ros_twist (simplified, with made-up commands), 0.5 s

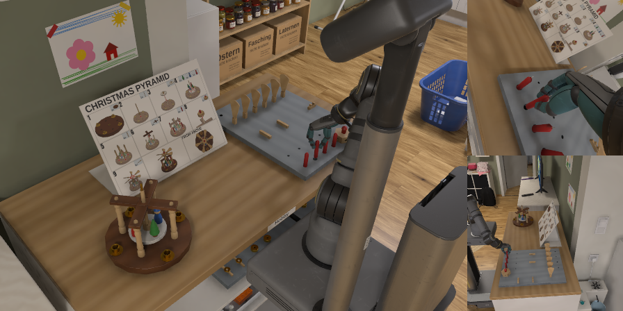R 340 -298 77, 0 0 -100, 86 51 0, 6, tips 13 30 104, 20 49 106, 5 47 105. Base. Camera -307 704 971, 56 -54 -63, -69 -72 1

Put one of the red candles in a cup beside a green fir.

twist: {linear: {x: 0.018, y: 0.016, z: 0.035}, angular: {x: 0.01, y: -0.06, z: 0.07}}
gripper: {position: 0.000}
thumb: {thumb_x: 0.000, thumb_y: 0.002, thumb_z: 0.000}
index: {index_x: 0.000, index_y: 0.000, index_z: 0.000}
middle: {middle_x: 0.000, middle_y: 0.000, middle_z: 0.000}
cmd_vel: {linear: {x: 0.000, y: 0.000}, angular: {z: 0.000}}
